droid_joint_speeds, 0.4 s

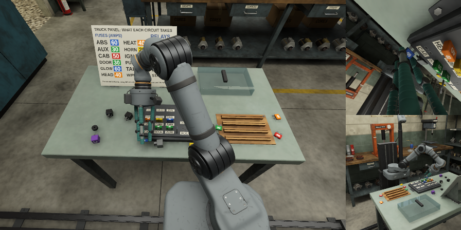R joints -26 -9 39 93 -10 106 -97, 323 298 59, -71 -1 -71, 71 -2 -71, 35. Torso joints 622. Base. Head 2 54. Camera 12 171 646, 59 2 -81, 3 -100 0

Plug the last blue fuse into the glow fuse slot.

[0.03, 0.00, 0.07, -0.19, -0.11, 0.18, -0.06, 0.75, 0.000, 0.000, 0.000, 0.000, 0.00, 0.00]
